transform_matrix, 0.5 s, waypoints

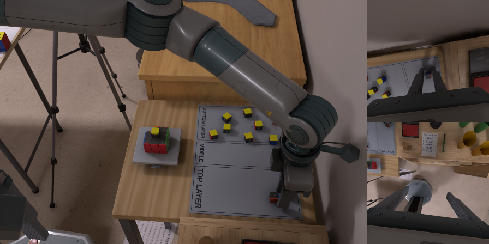R 422 -132 1196, 0 0 -100, 0 -100 0, 128. L 768 202 883, 0 0 -100, 6 -100 0, 26. Base. Camera 648 -197 1603, -14 62 -77, 98 17 -5
right matrix: 1.000 -0.001 -0.002 0.422 -0.001 -1.000 -0.001 -0.132 -0.002 0.001 -1.000 1.196; gripper: 0.128
left matrix: 0.998 0.056 -0.003 0.768 0.056 -0.998 -0.003 0.202 -0.003 0.003 -1.000 0.883; gripper: 0.026
base: 0.000 0.000 0.000

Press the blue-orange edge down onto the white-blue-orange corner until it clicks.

right matrix: 1.000 -0.001 -0.001 0.422 -0.001 -1.000 -0.001 -0.132 -0.001 0.001 -1.000 1.196
left matrix: 0.998 0.057 0.002 0.768 0.057 -0.998 -0.003 0.202 0.001 0.003 -1.000 0.883; gripper: 0.009
